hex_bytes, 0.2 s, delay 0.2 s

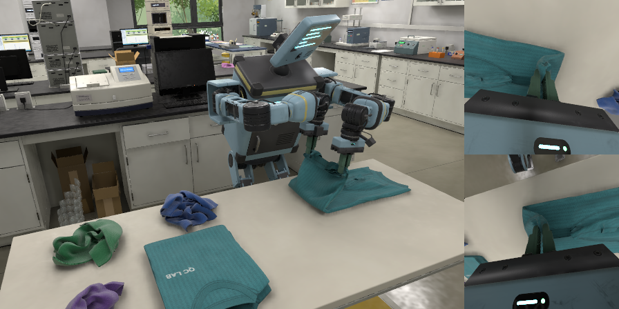R 306 561 1416, -12 99 -5, 92 13 37, 6. L 387 561 1218, -13 99 -5, -92 -14 -38, 7. Base. Camera 1516, -1 37 93, 100 3 0

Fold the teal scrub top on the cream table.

800800800800800800F63800800800800800800F698009B37FF
